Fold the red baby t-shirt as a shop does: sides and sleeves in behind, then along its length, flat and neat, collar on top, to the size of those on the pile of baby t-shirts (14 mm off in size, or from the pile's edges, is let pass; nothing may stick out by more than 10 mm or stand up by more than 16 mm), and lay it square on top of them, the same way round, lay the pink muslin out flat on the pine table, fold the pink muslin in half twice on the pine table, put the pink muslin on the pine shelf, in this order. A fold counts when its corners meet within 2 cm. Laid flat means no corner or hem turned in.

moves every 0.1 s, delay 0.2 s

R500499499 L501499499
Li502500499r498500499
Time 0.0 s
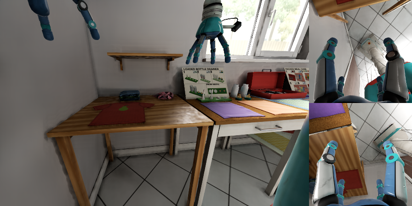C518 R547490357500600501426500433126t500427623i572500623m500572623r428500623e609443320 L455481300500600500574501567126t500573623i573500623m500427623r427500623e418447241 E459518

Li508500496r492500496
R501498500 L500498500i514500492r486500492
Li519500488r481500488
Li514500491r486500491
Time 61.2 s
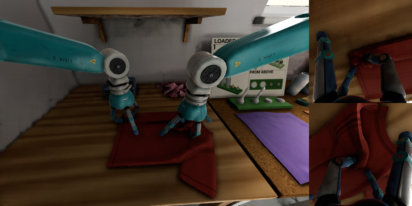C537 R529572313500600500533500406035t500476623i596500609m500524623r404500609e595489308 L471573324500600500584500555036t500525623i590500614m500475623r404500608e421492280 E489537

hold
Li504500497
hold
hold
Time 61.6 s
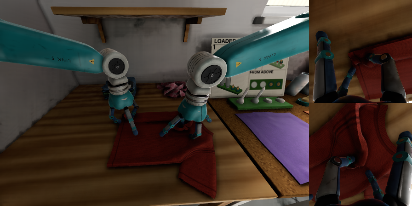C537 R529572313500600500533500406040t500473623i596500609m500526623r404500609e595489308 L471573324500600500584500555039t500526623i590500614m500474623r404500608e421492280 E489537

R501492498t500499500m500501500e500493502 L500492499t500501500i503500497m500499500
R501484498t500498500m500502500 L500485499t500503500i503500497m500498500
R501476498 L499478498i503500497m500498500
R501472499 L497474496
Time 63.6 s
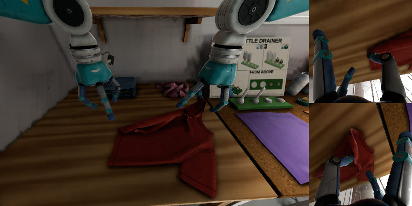C537 R540546318500600500533500406044t500471623i596500609m500528623r404500609e608470306 L460548316500600500584500555044t500529623i593500611m500472623r404500608e402476277 E489537

R499499504
R497500510
R494501516
R493501520
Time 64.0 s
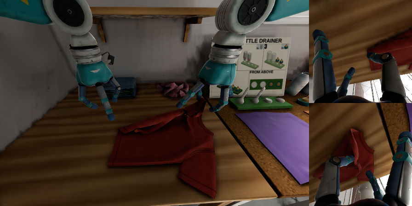C537 R540546319500600500533500406044t500471623i596500609m500528623r404500609e608471306 L460548316500600500584500555044t500529623i593500611m500472623r404500608e402476278 E489537

R492502521
R492503520501500500500e487502506
R491504519e486503506
R491505519502500500500e485505506
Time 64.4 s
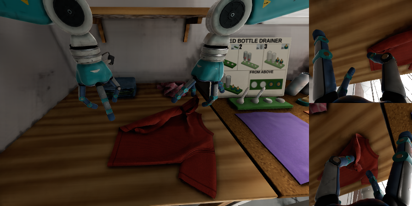C537 R537548327500600500533500406043t500471623i596500609m500528623r404500609e604472308 L460548316500600500584500555044t500529623i593500611m500472623r404500608e402476277 E489537

R491506518504500500500e487505505
R491507517507500500500
R490508517507500501500
R490510516507500501500
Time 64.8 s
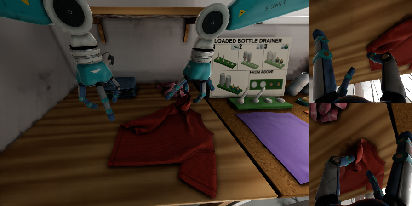C537 R533550335500600502533502406043t500471623i596500609m500528623r404500609e598474310 L460548316500600500584500555044t500529623i593500611m500472623r404500608e402476277 E489537

R490510514507500500500
R491510512506500500500
R493508509504500500500
R495505506503500500500
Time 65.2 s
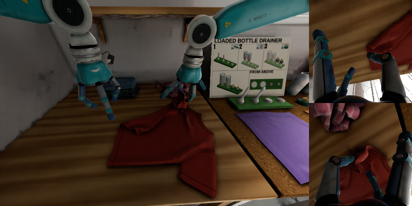C537 R528555343499599513533512406043t500471623i596500609m500528623r404500609e592477311 L460547316500600500584500555044t500529623i593500611m500472623r404500608e402476277 E489537

R497501503
hold
R500499500501500501500
hold
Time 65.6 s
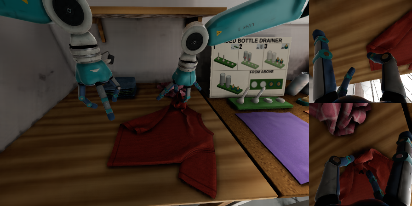C537 R526558346499599517533516407043t500472623i596500609m500528623r404500609e589479312 L460547316500600500584500555044t500529623i593500611m500472623r404500608e402476277 E489537

hold
hold
R500498499 L506501498500496500500t500499500i503500497m500502499
L513503498500492500500t500495499i502500498m500508498r502500502
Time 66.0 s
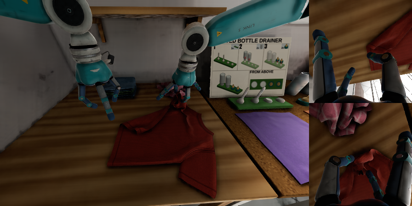C537 R526558346499598518533517407043t500472623i596500609m500528623r404500609e590479312 L460547316500600500584500555044t500529623i593500611m500472623r404500608e402476277 E489537

L520507497500488500500t500498500i503500497m500504499r501500500
L524510496501484500500t500492497i501500499m500512496r503500502
L527512495500482500500t500499500i504500497m500501500r500500499
L527513496500482500500t500494498i502500498m500508497r499500499
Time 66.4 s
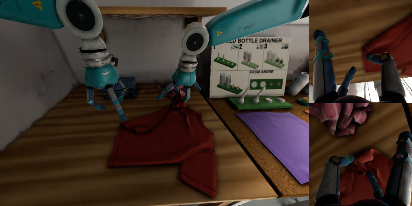C537 R526558346499598518533517407043t500472623i596500609m500528623r404500609e590479312 L466550316500600500575500566036t500526622i592500612m500477622r405500610e405477279 E489537

L526515496500483500500t500501502i504500496m500495503r495500496
L525516495500484500500t500499500i503500497m500501500r496500497
L523517495501485500500t500502502i504500496m500495503r496500496
L521517496501486500500t500498500i503500497m500503500r498500498
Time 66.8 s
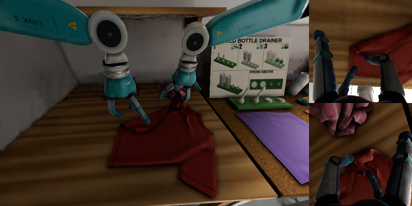C537 R526558346499598518533517407043t500472623i596500609m500528623r404500609e590479312 L477556315500600500556500583028t500522622i592500612m500480621r407500611e415482281 E489537

L516513497500489500500t500500501i504500496m500498501
L511509498500492500500
L506504499
hold
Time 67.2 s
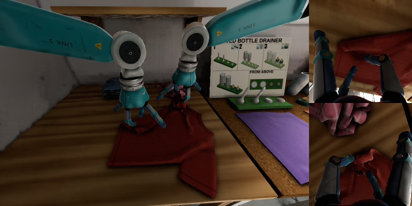C537 R526558346499598518533517407043t500472623i596500609m500528623r404500609e590479312 L485563313500600500539500592029t500522623i592500612m500480622r404500609e423488282 E489537

hold
hold
L499501497500497500500
L498503495500494500500
L498506493500492500500
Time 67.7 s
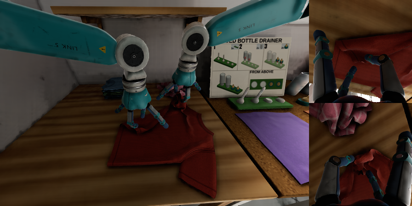C537 R526558346499598518533517407043t500472623i596500609m500528623r404500609e590479312 L487564313500600500537500593031t500522623i592500612m500478623r404500609e425489282 E489537

L498507493500491500500
L499508495500491500500
L499509497500492500500
L500509498
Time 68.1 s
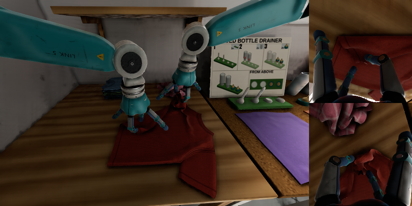C537 R526558346499598518533517407043t500472623i596500609m500528623r404500609e590479312 L486567311500600500525500597031t500522623i592500612m500478623r404500609e424491281 E489537

L500508498500498500500
L500506499
L500504499
L501502499
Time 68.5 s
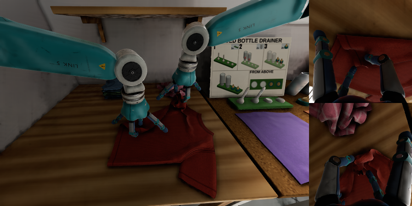C537 R526558346499598518533517407043t500472623i596500609m500528623r404500609e590479312 L485572310500600500519500598031t500522623i592500612m500478623r404500609e424494280 E489537

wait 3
Lt500498499m500502499
Lt500495498i503500498m500507498r502500502
Lt500499500i504500497m500501500r499500500
Lt500497499i502500498m500504499r501500501
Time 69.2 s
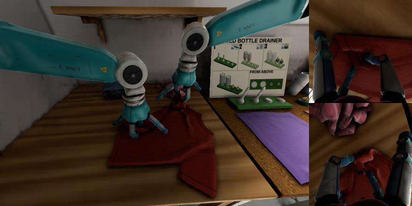C537 R526558346499598518533517407043t500472623i596500609m500528623r404500609e590479312 L486573310500600500520500598030t500522623i592500612m500478623r404500609e425495280 E489537

Lt500501501i502500498m500498501r499500499
Lt500499500i501500499m500502500
Lt500496498i500500499m500507497r501500501
Lt500492497i497500502m500511495r504500504
Li495500504m500510496r507500505
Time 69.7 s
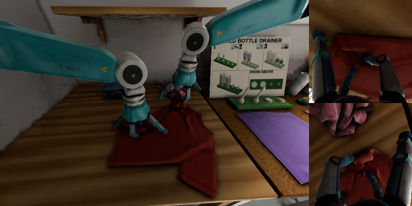C537 R526558346499598518533517407043t500472623i596500609m500528623r404500609e590479312 L486573310500600500520500598024t500519622i594500611m500482622r405500610e425494280 E489537

Li496500503r506500505
Lt500497499i497500502m500504499r505500504
Lr506500504
Lt500498500m500502500r504500502
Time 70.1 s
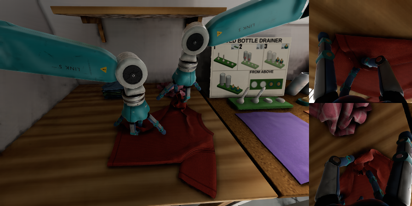C537 R526558346499598518533517407043t500472623i596500609m500528623r404500609e590479312 L486573310500600500520500598006t500512620i587500616m500492618r411500614e425494280 E489537

Lt500498500i501500499m500502500r502500501
Lt500498500m500502500r503500502
Lt500497499m500503499r505500503
Lt500496499i503500498m500504499r504500502
Lr502500501
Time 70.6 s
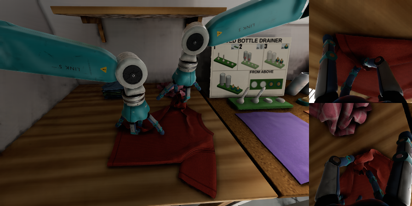C537 R526558346499598518533517407043t500472623i596500609m500528623r404500609e590479312 L486573310500600500520500598002t500510620i582500620m500494618r416500618e425494280 E489537

Lr502500501
Lt500496498m500505498r502500501
hold
Lt500495498
Lr501500500
Lm500505497
Lm500506497r502500500
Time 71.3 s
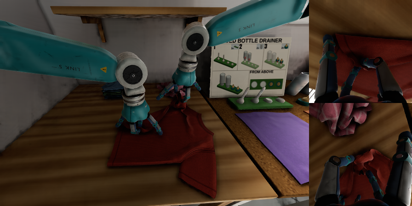C537 R526558346499598518533517407043t500472623i596500609m500528623r404500609e590479312 L486573310500600500520500598001t500509621i582500620m500495619r423500621e425494280 E489537

Lr502500501
Lt500495497
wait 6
L499498499
L498493500
L497488502501501500500
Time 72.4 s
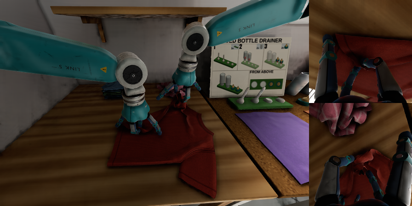C537 R526558346499598518533517407043t500472623i596500609m500528623r404500609e590479312 L486573310500600500520500598001t500509621i582500619m500495619r425500622e425494280 E489537

L496485504501503500500
L494484507500505500500
L492485510500508500500
L490487512500511500500
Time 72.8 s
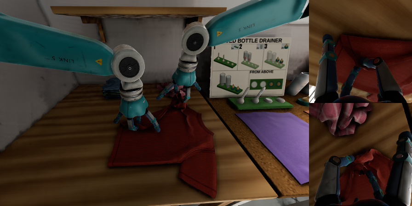C537 R526558346499598518533517407043t500472623i596500609m500528623r404500609e590479312 L484568312500600500522500597001t500509621i582500619m500495619r425500622e423492280 E489537

L488489514500512500500
L488490516500512500500
L488492516500512500500
L488494517500512500500
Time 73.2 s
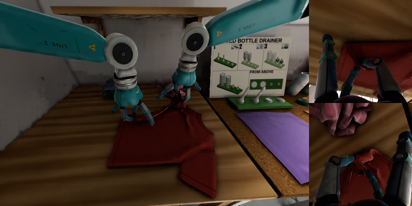C537 R526558346499598518533517407043t500472623i596500609m500528623r404500609e590479312 L479564318500600500538500593001t500509621i583500619m500495619r425500622e421488281 E489537

L489496517500511500500
L490497517500510500500
L491499517501509500500
L491501517501508500500
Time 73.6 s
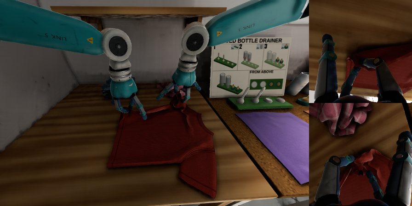C537 R526558346499598518533517407043t500472623i596500609m500528623r404500609e590479312 L474562325500600500553500585001t500509621i583500619m500495620r425500622e420486281 E489537

L492502517500508500500
L493503518500508500500
L493504517501508500500
L494505516501507500500
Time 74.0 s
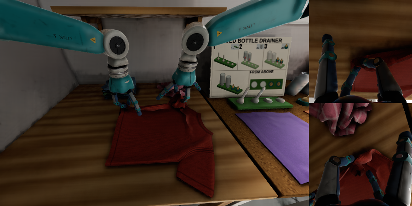C537 R526558346499598518533517407043t500471623i596500609m500528623r404500609e590479312 L471563333500600500563500578001t500509621i583500619m500495620r425500622e423487282 E489537

L495504512500505500500
L497503508500503500500
L498501504501502500500
hold
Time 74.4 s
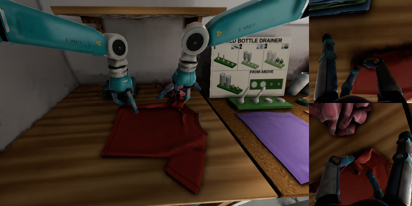C537 R526558346499598518533517407043t500471623i596500609m500528623r404500609e590479312 L468565339500600500570500572001t500509621i583500619m500495620r425500622e429489282 E489537

hold
hold
hold
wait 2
R500496499t500493500m500507500
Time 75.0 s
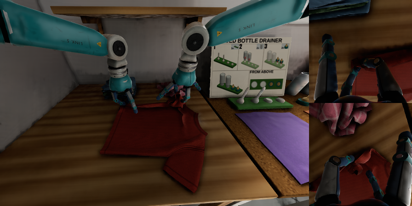C537 R526558346499598518533517407043t500471623i596500609m500528623r404500609e590479312 L468566340500600501571499571001t500509621i583500619m500495620r425500622e430489282 E489537

R500493499499500500500t500485500m500516500
R500489498498500500500t500484500m500517500
R501488497497500499500
R501488495497500499500
R501488494497500500500
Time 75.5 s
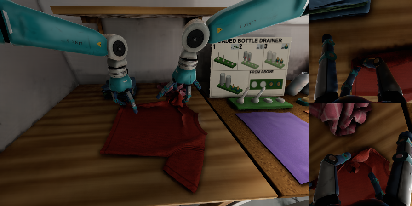C537 R526556346499599516533516407068t500459623i596500609m500540624r404500609e590478312 L468566340500600501571499571001t500509621i583500619m500495620r425500622e430489282 E489537

R502489492497500500500
R502490492497500500500
R501492492
R501494494499500500500
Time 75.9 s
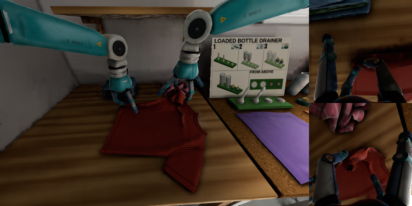C537 R527551344499599512533511406078t500454623i596500609m500546623r404500609e591475312 L468566340500600501571499571001t500509621i583500619m500495620r425500622e430489282 E489537

hold
R500498498
hold
hold
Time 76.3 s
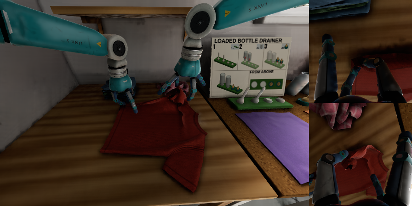C537 R527549341499600509533509406078t500454623i596500609m500546623r404500609e592474312 L468566340500600501571499571001t500509621i583500619m500495620r425500622e430489282 E489537

hold
hold
R500499499
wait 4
R499499494498501500500t500502500m500497500 L500499499500501500500
R497499489497502500500t500509499i498500502m500488499r502500502 L500499498500502500500
R495499483495502500500t500505500i501500500m500495500r499500500 L500500497500504500500
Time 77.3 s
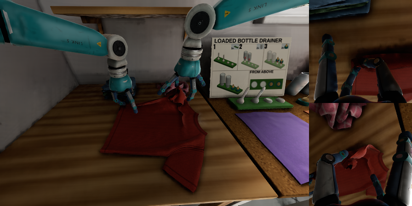C537 R527549341499600509533509406078t500454623i596500609m500546623r404500609e592474312 L468566340500600501571499571001t500509621i583500619m500495620r425500622e430489282 E489537

R494498480495502500500t500505500m500495500 L499500497500505500500
R495499478496502500500t500505500m500496500 L499501497500505500500
R496500478497502500500m500495500 L499501496500504500500
R498503478498502500500t500505500m500495500 L500501496500504500500
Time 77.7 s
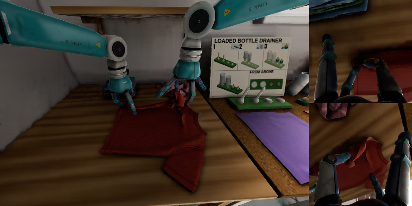C537 R525549334499600502530503405064t500461623i595500609m500539623r405500609e591475312 L467566339500600500575499566001t500509621i583500619m500495620r425500622e429489282 E489537

R499505478499502500500t500505500m500495500 L500501496500504500500
R499507479500502500500t500505500m500495500 L500501496500504500500
R499509479t500505500m500495500 L499501496500505500500
R498511480500501500500t500502500m500497500 L499502496500505500500
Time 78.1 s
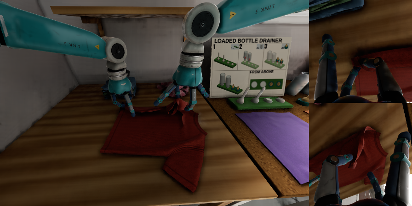C537 R524552325500600500527500404052t500468623i595500610m500533623r405500610e592476312 L467567338500600500579500562001t500509621i583500619m500495619r425500622e428490282 E489537

R498512482t500508497i499500500m500488496r501500500e497505500 L499503496500504501500
R498514483t500503500i501500499m500497500r499500499e496507500 L500503496500504501500
R499514485t500507498i501500499m500490497r499500499 L501502496500504500500
R500515487t500499502i503500497m500503502r497500497 L500502496500503500500
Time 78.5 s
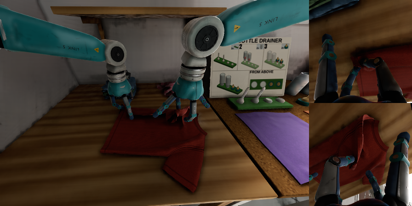C537 R523557317500600500526501403038t500474622i594500611m500525622r406500611e592479311 L467569336500600500583500556001t500509621i583500619m500495619r425500622e427490281 E489537

R499514489t500498501i503500497r497500497 L500502497500503500500
R499512492 L500502497
R500508495 L500502498500501500500
R500504497
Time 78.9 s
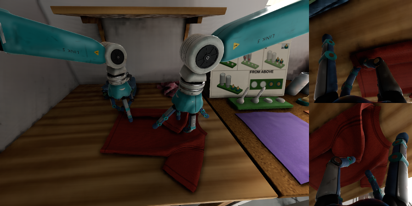C537 R523564312500600500526500403038t500474623i593500611m500525623r407500611e591483311 L467571335500600500585500552001t500509621i583500619m500495619r425500622e426491281 E489537

hold
hold
hold
L499498498
L498498497t500496498i504500497m500504498r497500498
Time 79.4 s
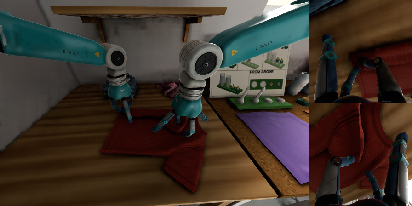C537 R523566311500600500526500403040t500474623i593500611m500527623r407500611e590485311 L467571335500600500586500552001t500509621i583500619m500495619r425500622e426491281 E489537

L496498497t500503500i509500494m500495501r488500494
L497498497t500507502m500490503r483500490
L497499497t500516502i512500490m500480503r485500490
L497499497t500507502m500490503r490500492
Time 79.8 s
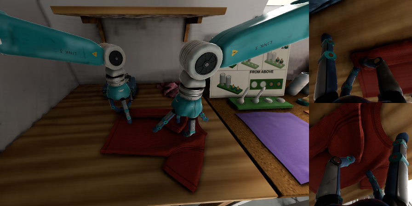C537 R523566311500600500526500403040t500474623i593500611m500527623r407500611e590485311 L466571334500600500586500552004t500510621i586500617m500493620r417500619e425491281 E489537

L496498497t500510500m500488501r494500495
L496498498t500504500i505500496m500495500r497500497
L497498498t500511500m500488500r497500497
L497498497t500503500i502500498m500496500
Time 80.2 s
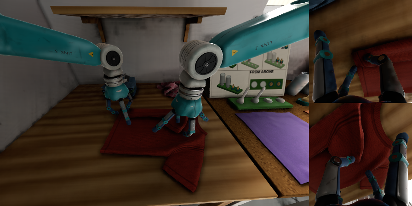C537 R523566311500600500526500403040t500474623i593500611m500527623r407500611e590485311 L464571333500600500585500552032t500523623i592500612m500478623r406500610e423491281 E489537

L497498497t500510500i502500498m500490500
L497499497t500515500m500484500
Lt500516500i503500497m500483500
hold
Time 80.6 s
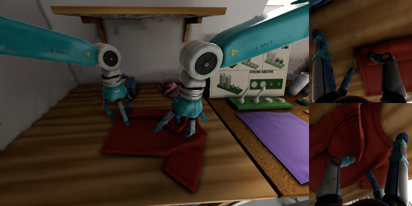C537 R523566311500600500526500403040t500474623i593500611m500527623r407500611e590485311 L463571333500600500585500552050t500532623i594500611m500469623r404500608e421491280 E489537

L500498500t500505500
Li502500498
hold
hold
